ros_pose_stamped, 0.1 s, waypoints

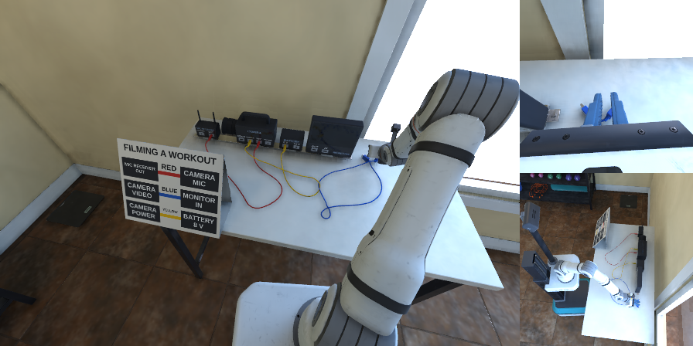R 696 -290 906, 76 -19 -62, -16 -98 10, 13. Base. Camera 2 155 1520, 66 4 -75, 6 -100 0
pose: {position: {x: 0.6964, y: -0.2902, z: 0.9060}, orientation: {x: 0.900, y: -0.051, z: 0.426, w: 0.081}}
gripper: {position: 0.0135}
base: {forward: 0.0000, left: 0.0000, turn_left: 0.000}

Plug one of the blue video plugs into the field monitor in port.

pose: {position: {x: 0.7007, y: -0.2826, z: 0.9050}, orientation: {x: 0.898, y: 0.063, z: 0.431, w: 0.060}}
base: {forward: -0.0007, left: 0.0000, turn_left: 0.000}
